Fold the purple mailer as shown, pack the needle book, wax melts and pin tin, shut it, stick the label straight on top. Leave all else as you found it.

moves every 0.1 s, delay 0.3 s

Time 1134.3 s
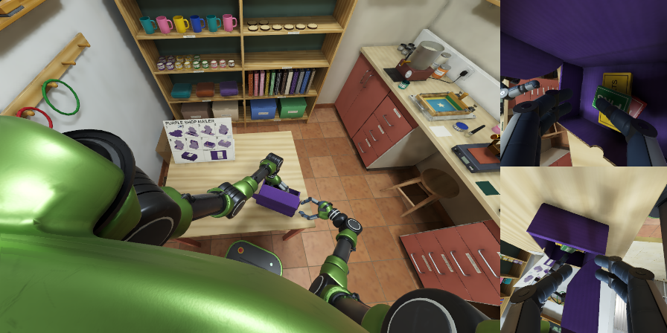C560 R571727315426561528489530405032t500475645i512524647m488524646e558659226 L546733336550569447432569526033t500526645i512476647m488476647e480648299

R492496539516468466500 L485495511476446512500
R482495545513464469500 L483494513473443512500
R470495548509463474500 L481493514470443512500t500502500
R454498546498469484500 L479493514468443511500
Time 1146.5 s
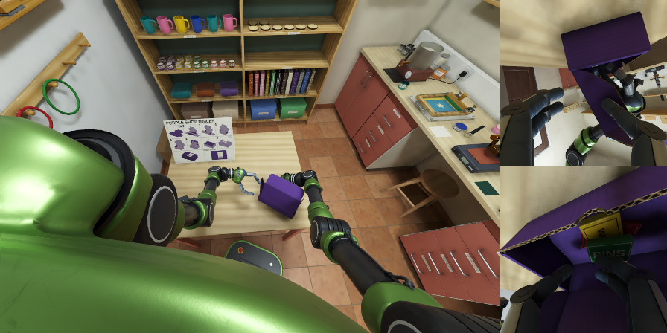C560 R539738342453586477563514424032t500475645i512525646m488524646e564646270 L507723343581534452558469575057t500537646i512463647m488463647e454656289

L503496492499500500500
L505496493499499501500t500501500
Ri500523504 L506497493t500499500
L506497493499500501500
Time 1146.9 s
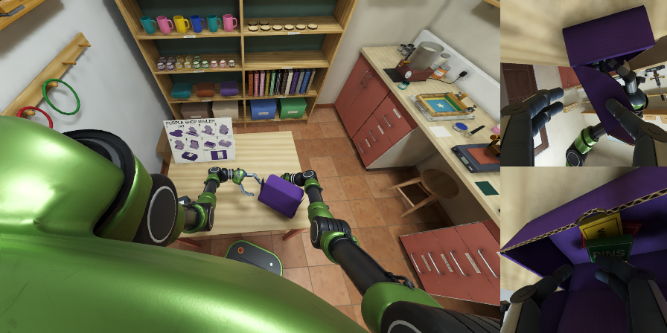C560 R538738342453586477563514424032t500475645i512525646m488524646e564646270 L507722341581534452558469575062t500542646i512463647m488463647e454657285

L506497493498500501500t500499500
Ri500523505 L506497493t500498500
L507497492498500501500
Ri500522505 L507498492498500502500t500498500
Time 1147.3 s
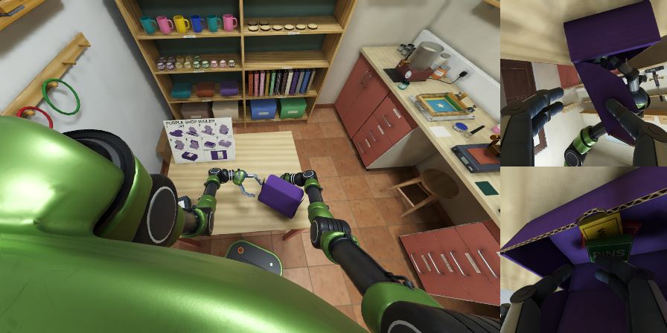C560 R539738342453586477563514424032t500475645i512525646m488524646e564646270 L509720340581534453557470577061t500541645i512463647m488463647e454657282

L508499493497500502500
L508499493497500502500t500498501
L507500493497500502500
Ri500523504 L507500493
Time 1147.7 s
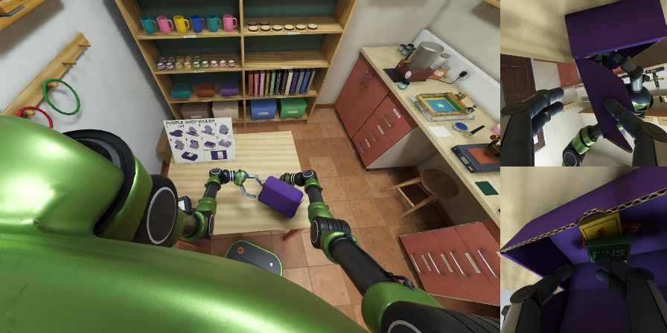C560 R539738342454586477563514424032t500475645i512524647m488524646e564646270 L510720338581534453557472578060t500540645i512463647m488463647e454658279

L505500495498500501500t500498500
L504500496499500501500
hold
Ri500523503
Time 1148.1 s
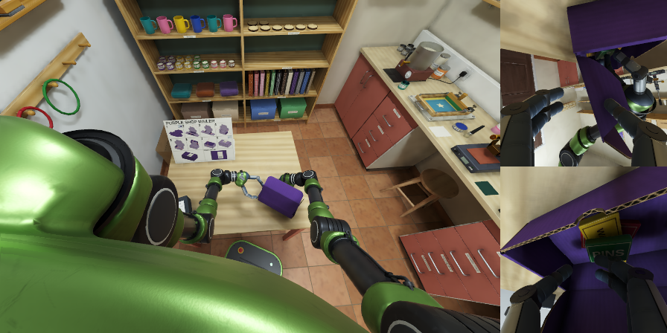C560 R539738342454586477563514424032t500475645i512524647m488524646e564646270 L512719337581534452557476579059t500539646i512463647m488463647e454658277

hold
hold
L505501498497499502500t500494500i500505500m500505500
L509502496493498504500t500495500
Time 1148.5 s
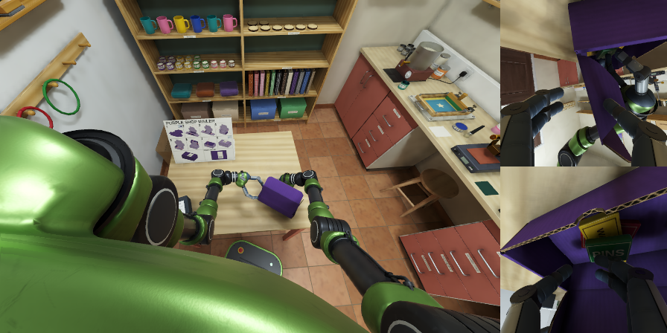C560 R539738342454586477563514424032t500475645i512524647m488524646e564646270 L513719336581534452557477579058t500538646i512463647m488463647e455658276

L512501495491498505500t500495500i500505500m500505500
L513500493491498506500t500495500i500505500m500505500
L512499493491498506500t500495500i500505500m500505500
Ri500522504 L511498493492497505500t500494500i500505500m500506500
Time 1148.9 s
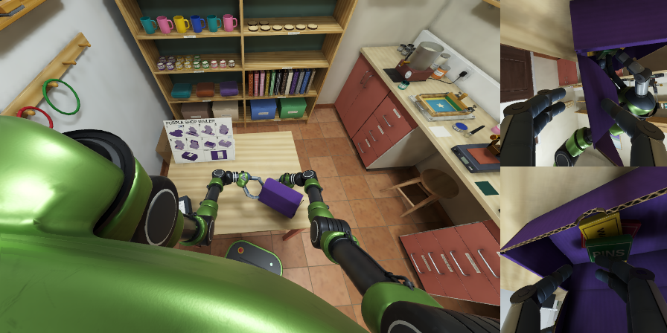C560 R539738342454586477563514424032t500475645i512524646m488524646e564646270 L514719336581534452556483581049t500534646i512467647m488467647e455658275

L510499493t500501500i500505500m500506500
L509499493497499502500t500502500i500505500m500506500
L508500492i500505500m500506500
L507500492i500505500m500506500
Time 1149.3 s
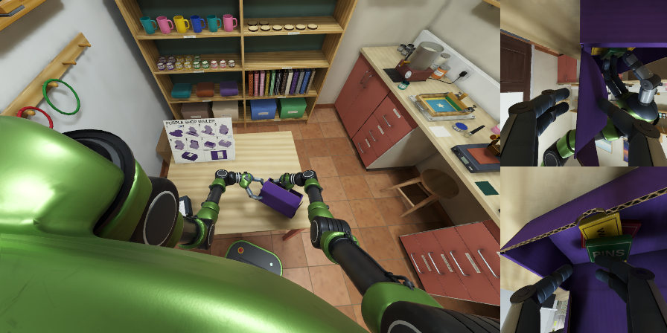C560 R538738342453586477563514424032t500475645i512524646m488524646e564646271 L518719334580534451554493584039t500529646i512473647m488473647e455659272

L507500492i500505500m500506500
L506500493i500505500m500506500
L506500493i500505500m500506500
L505500492i500505500m500503500
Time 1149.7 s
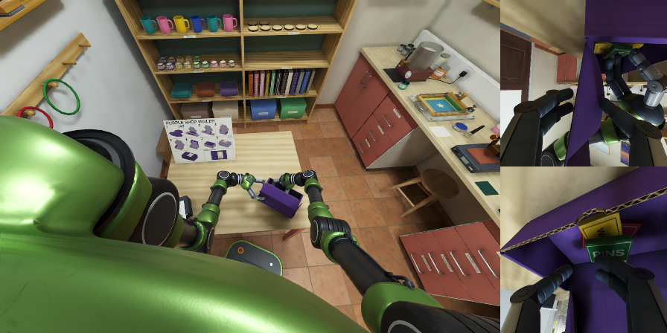C560 R538738342453586477563514424032t500475645i512524646m488524646e564646271 L520719332580534450554495584036t500531646i512478647m488479647e455659270

L504499492i500505500m500500499
L503499493i500505500
Li500505500
L503500499i500506500
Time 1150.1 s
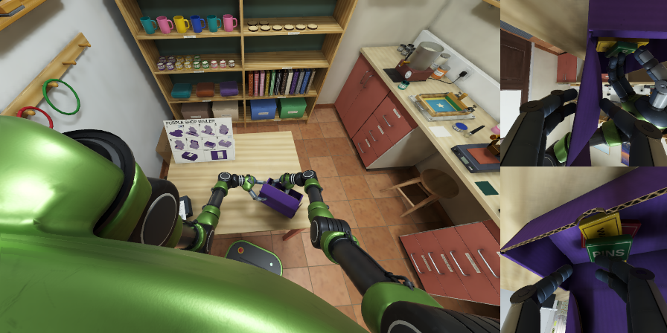C560 R538738342453586477563514424032t500475645i512524646m488524646e564646271 L521719330580534450554495584031t500532646i512483647m488484647e455659269

L503500501i500506500
Lt500493498i500504498m500504499
Lt500486496i500508495m500509497
L501500500t500481494i500512494m500512496
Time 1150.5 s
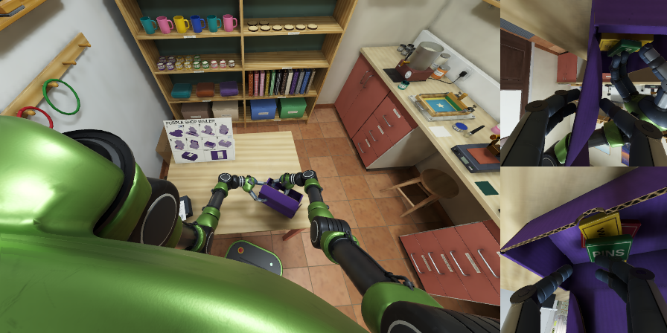C560 R538738342453586477563514424032t500475645i512524646m488524646e564646271 L522719329580534450554495584029t500532646i512488647m488483646e454659267

Lt500486496
Lt500490498i500513495m500508498
Li500513495m500507498
Lt500494499
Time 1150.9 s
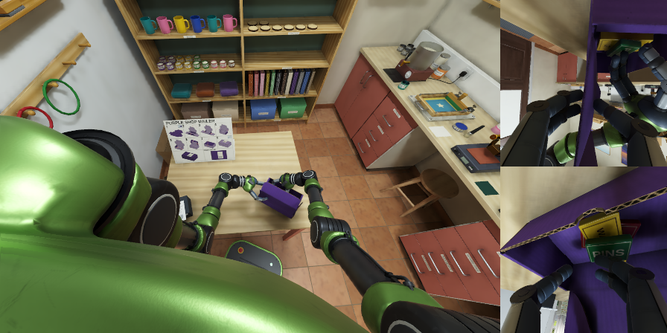C560 R538738343453585477563514424032t500475645i512524646m488524646e564646271 L522719329580534450554495584010t500519642i512493645m488491643e454659268

Lt500492498i500513495m500506498
hold
Lt500493498i500510496m500504499
L500500500t500498499i500503498m500501499
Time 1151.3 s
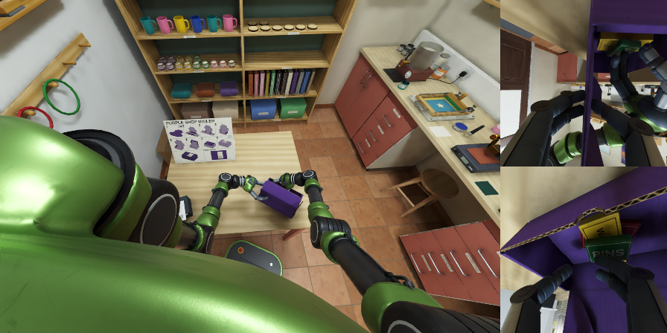C560 R538738343453586477563514424032t500475645i512524646m488524646e564646271 L522719329580534450554495584005t500517643i512496646m488496643e454659268

L499500499t500501500i500499500m500499500
L498500501t500502500i500498500m500498500
L498500503t500503500i500497500m500496500
L497500506t500504500i500496499m500495500
L497500507t500515501i500477500m500479502
L496500509t500526501i500466499m500471502
L494501509t500527501i500470500m500476502
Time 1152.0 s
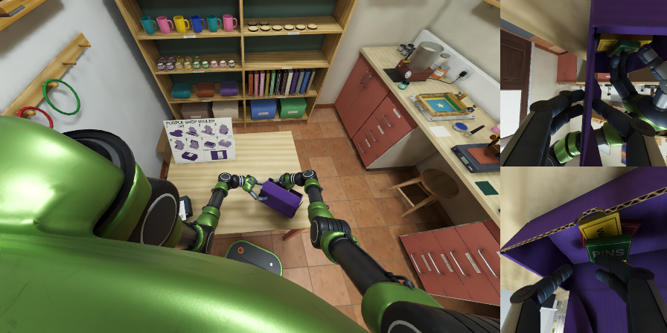C560 R538738343453586477563514424032t500475645i512524646m488524646e564646271 L521719329580534450554495584012t500521643i512492646m488492644e454659269

L491501510t500522500i500486500
L488501511t500513499i500498501
L484500511t500500501
L480500510t500492501
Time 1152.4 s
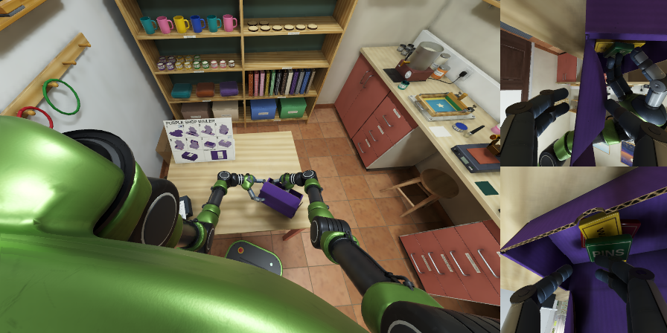C560 R538738343454586477563514424032t500475645i512524646m488524646e564646271 L520719332580534450554495584066t500547645i512462646m488466646e455659271

L475500510t500489501
L471500511
L471500510t500495500
L475500508t500496500
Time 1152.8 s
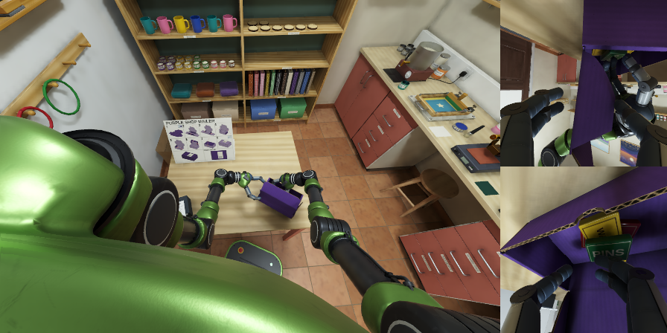C560 R538738343453585477563514424032t500475645i512524646m488524646e564646271 L515719335580534450554495584071t500552645i512463647m488464646e455658274

L483500505t500495500
Lt500495500
L497500501
Ri500523504
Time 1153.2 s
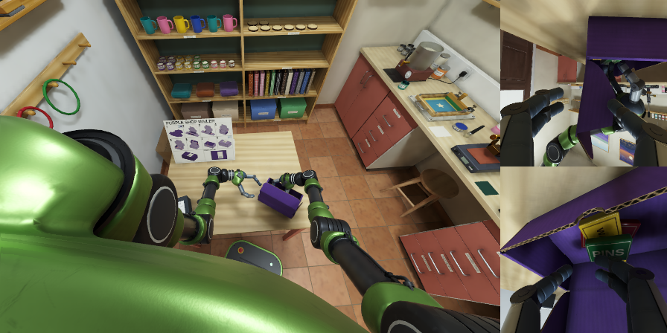C560 R538738343454586477563514424032t500475645i512524646m488524646e564646271 L506719338580534451554495584063t500543645i512463647m488464646e454658277

hold
hold
R500500494 L499503502508501500500t500508500i500491500m500491501
R500489494 L497505504516501501500t500514500i500485500m500484501
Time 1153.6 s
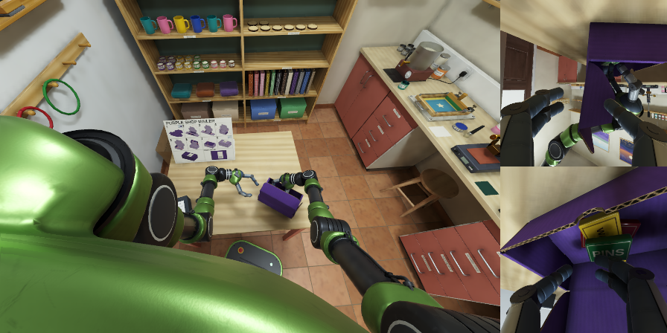C560 R538738343454586477563514424032t500475645i512524646m488524646e564646271 L503719339580534450554495584058t500539645i512463647m488464646e453658278

R500476494502499501500 L494508506528502502500t500513500m500486500
R500469494502498500500i500516501 L492510507535503502500
R500472495i500492498 L494507504529503502500
R500483496501498500500i500482497
R500493498501499500500i500481497 L498502501
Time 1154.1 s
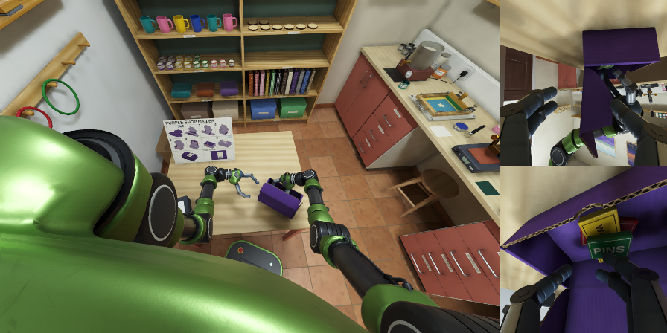C560 R538735340454586477564514424041t500475645i512541650m488524646e563648265 L502721340579541455555484582082t500550646i512451647m488451647e453658275

hold
R500499500
hold
hold
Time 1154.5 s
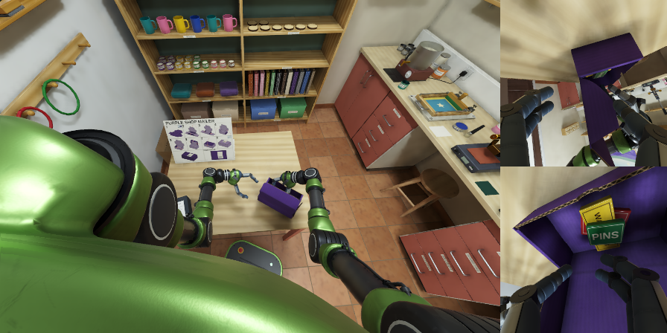C560 R538729340454586478565515426035t500475645i512530648m488524646e562651261 L501723342577553465558465574087t500553646i512448647m488448646e453658273

hold
hold
L500499498
R501500499 L500500498
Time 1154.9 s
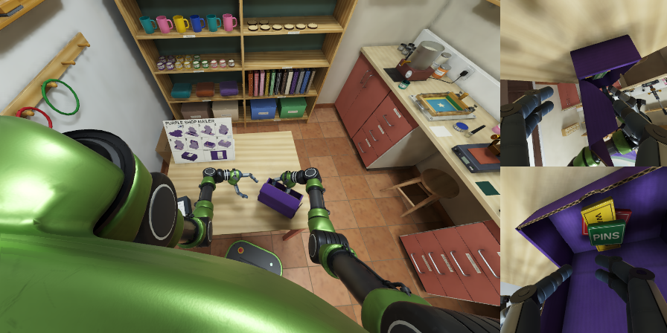C560 R538729340454586478565515426032t500475645i512525647m488524646e562651259 L500723342577553465558465574087t500553646i512448647m488448646e453658272

hold
L500500498
L500499498
hold
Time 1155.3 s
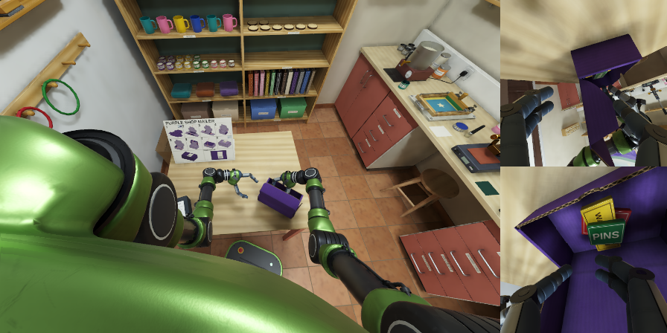C560 R538729340454586478565516426032t500475645i512525647m488524646e562651260 L500723342577553465558465574087t500553646i512448647m488448646e453658272

hold
hold
R499477497507492495500t500491500i500508499m500509500 L497504502515502501500
R498455495514484489500t500483500i500516499m500517500 L494507505528504503500
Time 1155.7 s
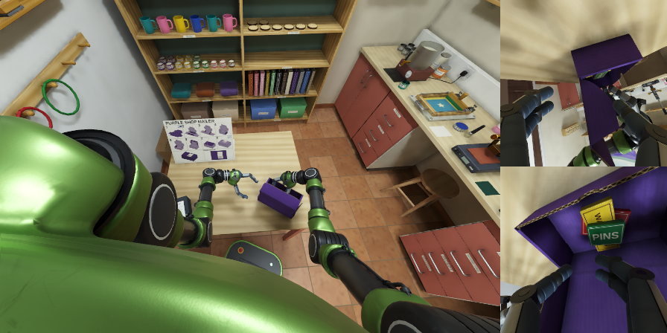C560 R538729340454586478565516426032t500475645i512525647m488524646e562651260 L500723341577553465558465574087t500553646i512448647m488448646e453658272

R498435493519478482500t500482500i500517500m500518500 L492508506532504504500
R498426491521477478500 L493506505528504504500
R497422490520479477500 L495504503519503503500
R495423488517483478500
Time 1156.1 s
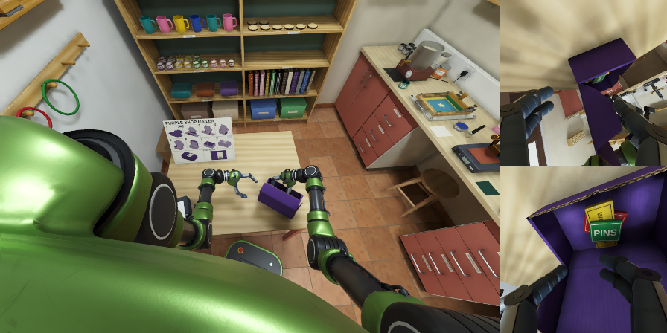C560 R538721339462591482573517434053t500464646i512534646m488534647e560653256 L499725342575560473560454565087t500553646i512448647m488448646e453658270

R489428481511490482500
R482438471506497487500 L500500500
R473459459501503495500
R467484450498507501500
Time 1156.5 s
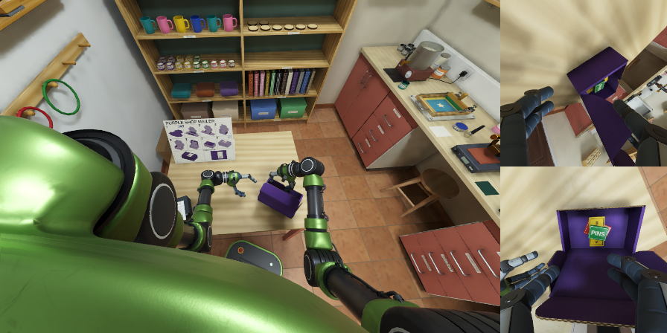C560 R538697338489599497589509455070t500456645i512542647m488543647e557656247 L498726345573567483564444553087t500553646i512448647m488448646e453659269

R465507448498507505500
R469522455499505506500
R483527477500503505500
R498525500
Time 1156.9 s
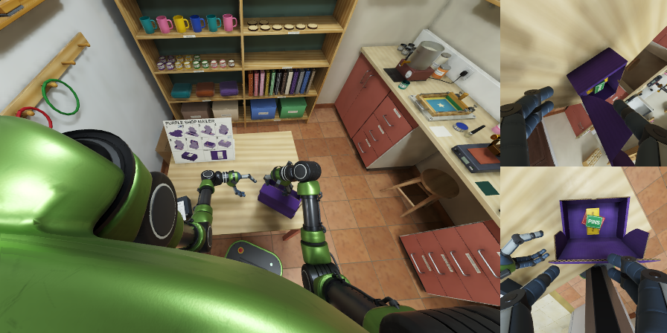C560 R528686323494600500588505452070t500456645i512543647m488543647e555658233 L498726344573567484564444552087t500553646i512448647m488448646e453659268

R510518518
R516511527
R519507530
R519506531
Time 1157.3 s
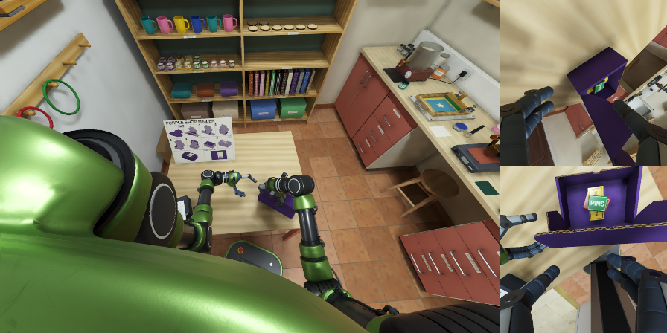C560 R524693320490600500586508450070t500456645i512543647m488543647e555659228 L498726345573567484564444552087t500553646i512448647m488448646e453659269

R519507529
R517508527
R516510525
R514511523
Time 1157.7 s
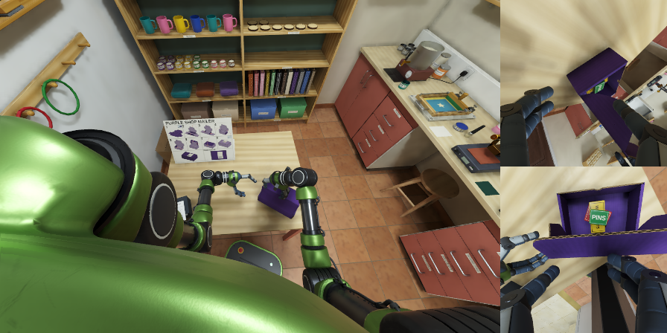C560 R530696330490599499586509450070t500456645i512543647m488543647e555658236 L498726345573567484564444552087t500553646i512448647m488448646e453659268

R513512520
R512512518
R508509512
R505505506
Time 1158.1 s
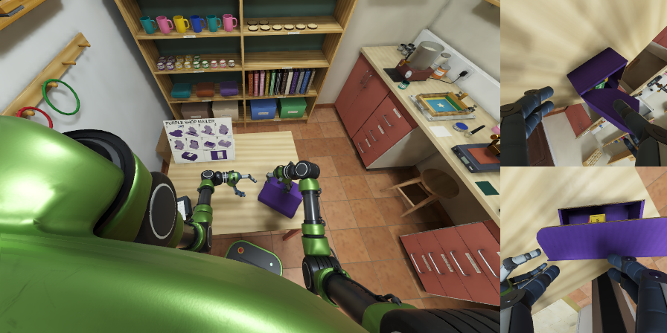C560 R534699337490599499586508450070t500456645i512543647m488543647e556657242 L498726345573567484564444552087t500553646i512448647m488448646e453659268

R502503502i500501500
hold
hold
hold
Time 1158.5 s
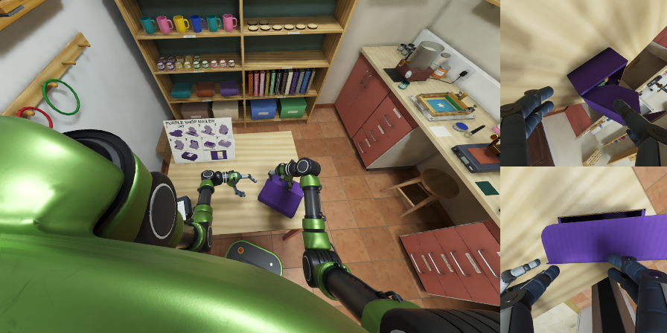C560 R537702341490600499586508450070t500456645i512543647m488543647e556656246 L498726345573567484564444552087t500553646i512448647m488448646e453659268

R505505507
R510511516501501500500
R515517525
R517520528500502500500
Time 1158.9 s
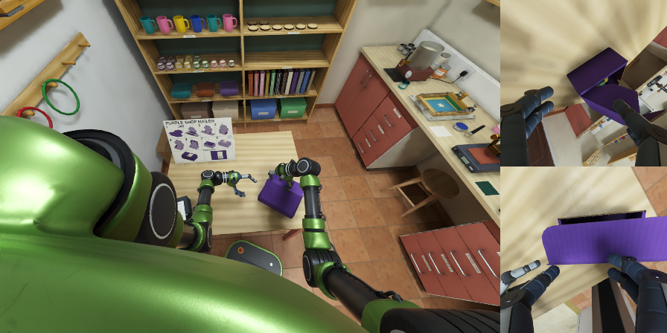C560 R537702341490600500586508450070t500456645i512543646m488543647e556656246 L497726345573567484564444552087t500553646i512448647m488448646e453659268

R516522526
R513523521
R511523517
R510522514501500500500
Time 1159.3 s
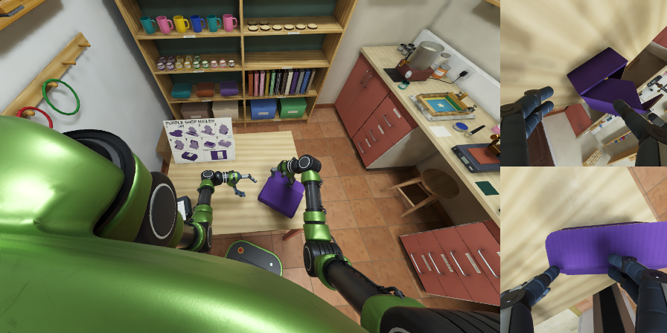C560 R542707349490600500585508449070t500456645i512543647m488543647e557654252 L498726345573567484564444552087t500553646i512448647m488448646e453659268

R507516509
hold
hold
hold
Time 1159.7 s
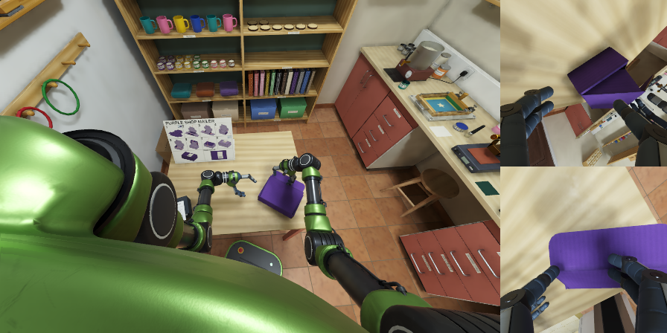C560 R545715355490599499585508448070t500456645i512543647m488543646e559651259 L497726344573567484564444552087t500553646i512448647m488448646e453659268

R500500499
hold
L502499498
L511500494
L522501488
L535502480
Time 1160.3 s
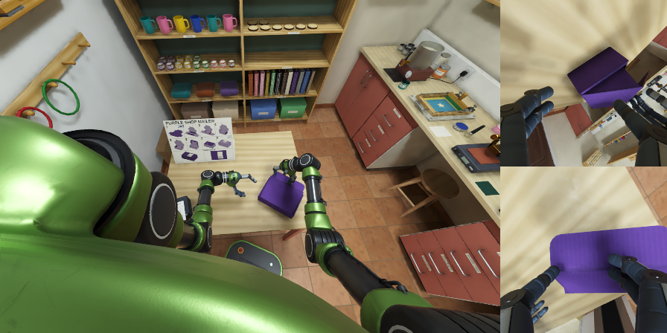C560 R546716356490600500585508448070t500456645i512543647m488543646e559651261 L497726344573567484564444552087t500553646i512448647m488448646e453659268

L544502475
L550502472
L551502472500501499500
Rm500501501 L546504475
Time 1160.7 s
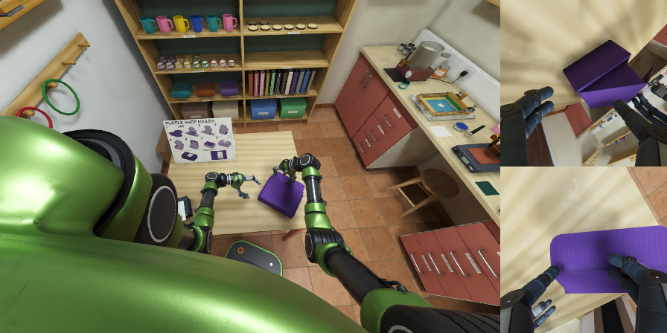C560 R546716356490600500585508448070t500456645i512543647m488543646e559651261 L507727340572567483564444552087t500553646i512448647m488448646e454659263

L540505480
L535507485
R501500500 L532509488
R505497507m500501500 L530510491
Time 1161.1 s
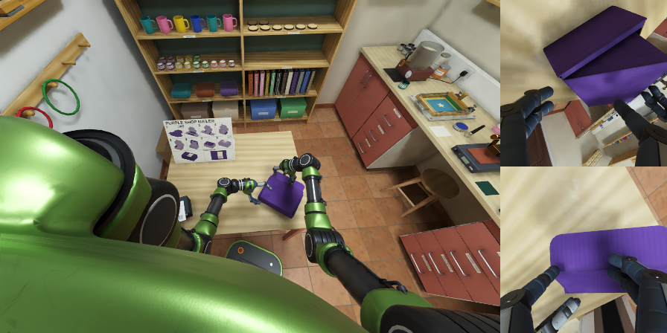C560 R545716356490600500585508448070t500456645i512543647m488543647e559651261 L521728333572567483564444552087t500553646i512448647m488448646e452659260

R509495514 L526509492
R512494520 L518506494
R513497523 L510503497
R511502525 L504501498
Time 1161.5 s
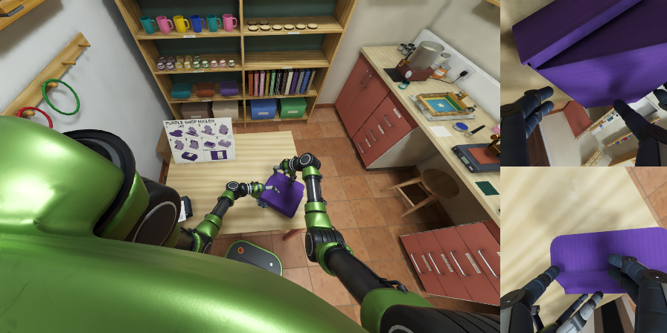C560 R547716358490600500585508448070t500456645i512543647m488543647e559650263 L532731329573567482564444552087t500553646i512448647m488448646e452659262

R509507527
R508511527m500500499
R507511524
R505508517
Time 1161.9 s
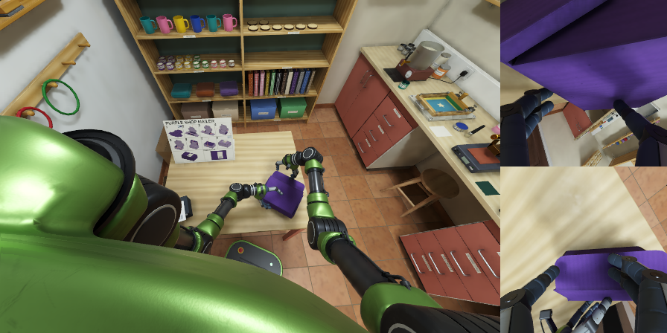C560 R550716365490599500585509448071t500456645i512543647m488543647e561646270 L534732328573566483564443552088t500553645i512448647m488448646e452659262

hold
hold
Lt500501500
hold
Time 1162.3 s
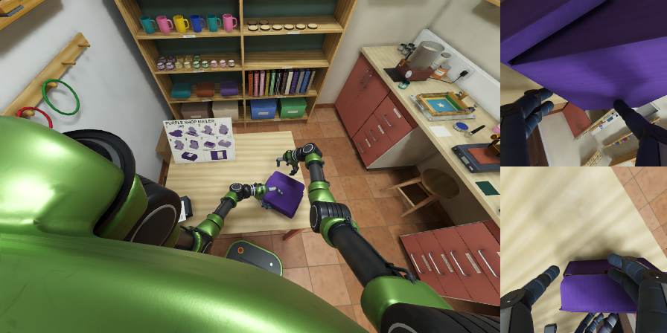C560 R552719372490599500585509448070t500456645i512543647m488543646e563639280 L534732328573566483564443552088t500553645i512448647m488448646e452659262

hold
hold
hold
L501500501
hold
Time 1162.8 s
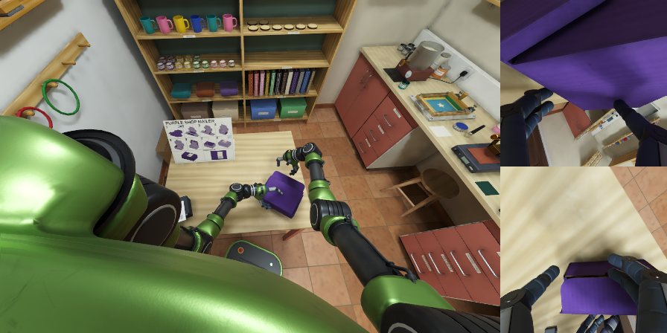C560 R552720373490599500585509448070t500456645i512543647m488543646e563638282 L534732328573566483564443552088t500553645i512448647m488448646e452659262

hold
hold
hold
R499508496
R497517494
